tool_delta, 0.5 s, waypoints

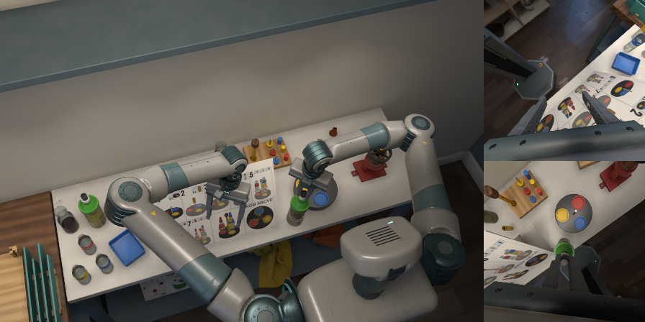R 273 1453 695, 0 100 0, 89 0 -46, 19. L 5 1448 598, -8 95 -30, -96 0 26, 90. Base. Camera 1678, 4 87 49, 100 -4 0

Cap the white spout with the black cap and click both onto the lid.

R500501514500500500481 L500500500 B500500500
